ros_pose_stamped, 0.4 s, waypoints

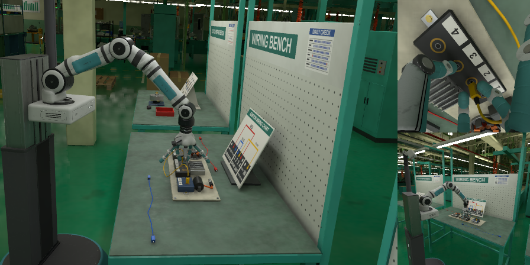R 680 7 887, -2 7 -100, -21 97 7, 42, tips 0 -29 146, 111 -36 131, 17 24 147, -17 24 147, -112 -36 129. Base. Camera 895 -1758 1531, -8 96 -27, 99 10 6
pose: {position: {x: 0.6801, y: 0.0073, z: 0.8866}, orientation: {x: 0.107, y: -0.994, z: -0.037, w: 0.004}}
gripper: {position: 0.0424}
thumb: {thumb_x: 0.0000, thumb_y: -0.0290, thumb_z: 0.1462}
index: {index_x: 0.1111, index_y: -0.0359, index_z: 0.1309}
middle: {middle_x: 0.0175, middle_y: 0.0236, middle_z: 0.1466}
ring: {ring_x: -0.0172, ring_y: 0.0236, ring_z: 0.1465}
little: {little_x: -0.1124, little_y: -0.0363, little_z: 0.1290}
base: {forward: 0.0000, left: 0.0000, turn_left: 0.000}

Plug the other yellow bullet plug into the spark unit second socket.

pose: {position: {x: 0.6753, y: 0.0282, z: 0.8875}, orientation: {x: 0.107, y: -0.994, z: -0.035, w: 0.006}}
gripper: {position: 0.0418}
thumb: {thumb_x: 0.0000, thumb_y: -0.0288, thumb_z: 0.1469}
index: {index_x: 0.1127, index_y: -0.0367, index_z: 0.1293}
middle: {middle_x: 0.0169, middle_y: 0.0230, middle_z: 0.1466}
ring: {ring_x: -0.0162, ring_y: 0.0220, ring_z: 0.1460}
little: {little_x: -0.1119, little_y: -0.0362, little_z: 0.1295}
